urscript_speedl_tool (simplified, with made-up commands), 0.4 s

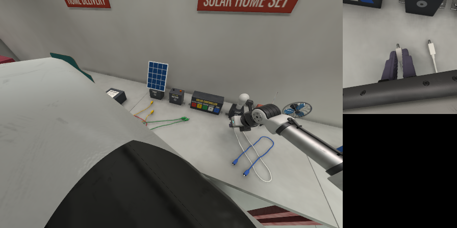R 341 494 399, -1 88 48, 100 1 2, 11. Base. Camera 544, 0 71 70, 100 0 0

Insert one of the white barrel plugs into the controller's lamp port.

speedl(in_tool([0.129, -0.214, 0.000, -0.35, 0.00, 0.63]), a=5)
rq_move(254)
set_base([0.000, 0.000, 0.000])
